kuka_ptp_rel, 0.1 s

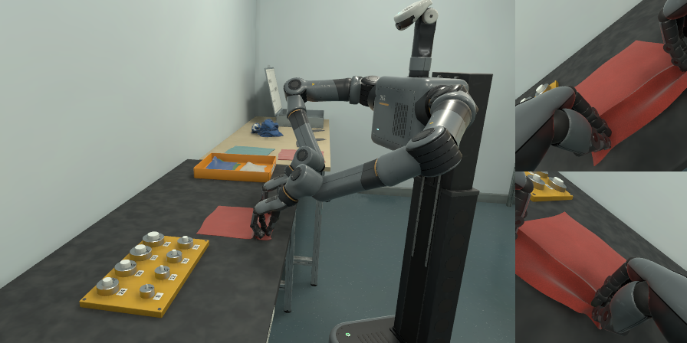R joints 82 48 -118 119 25 -71 138, 512 -81 18, 8 5 -100, 94 -33 6, 0, tips 17 41 122, 24 53 124, 6 54 123, -13 49 121. L joints 57 58 -88 106 28 -34 67, 574 84 19, 1 -9 -100, -89 46 -5, 0, tips 16 -41 125, 24 -53 126, 6 -55 124, -13 -56 121. Torso joints 710. Base. Camera 852 1127 523, -22 -93 -28, -97 23 2

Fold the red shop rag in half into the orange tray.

R: PTP_REL {A1 -0.56, A2 -0.17, A3 0.32, A4 -0.50, A5 -0.18, A6 0.05, A7 -0.25}
L: PTP_REL {A1 -0.13, A2 -0.51, A3 -0.05, A4 -0.70, A5 -0.07, A6 0.20, A7 -0.06}
L: GRIP(2.4)
L: SET_thumb({thumb_x -0.1, thumb_y 6.2, thumb_z -0.9})
L: SET_index({index_x 0.0, index_y -5.1, index_z 0.1})
L: SET_middle({middle_x 0.0, middle_y -5.7, middle_z 0.0})
L: SET_ring({ring_x 0.0, ring_y -5.6, ring_z 0.0})
SET_torso({t1 3.3})
